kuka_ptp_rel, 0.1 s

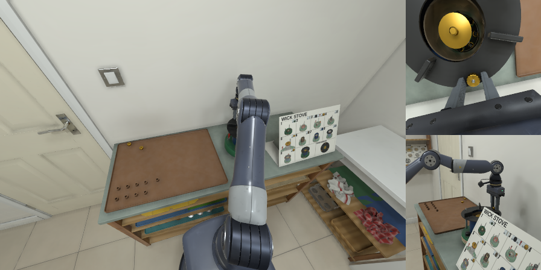R joints 25 65 27 0 88 153, 652 -272 186, -1 0 -100, -4 100 0, 33. Torso joints 519. Base. Head -16 45. Camera 20 130 747, 68 -19 -71, -27 -96 0

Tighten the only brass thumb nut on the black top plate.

PTP_REL {A1 0.05, A2 0.02, A3 -0.04, A4 0.13, A5 0.04, A6 -11.69}
GRIP(39.9)
